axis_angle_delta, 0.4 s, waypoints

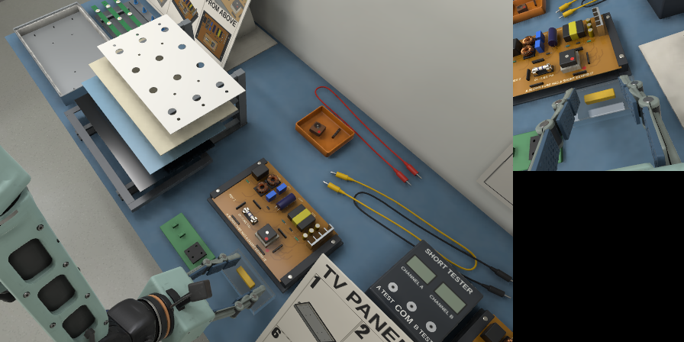R 571 -106 58, 71 30 -64, 39 -92 0, 60. Base. Camera 545 -308 754, 13 50 -85, 97 -26 0

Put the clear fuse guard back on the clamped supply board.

position: -0.1 0.0 -0.1; rotation: -0.41 0.64 0.65 0.1; gripper: 3.1
base: 0.0 0.0 0.0
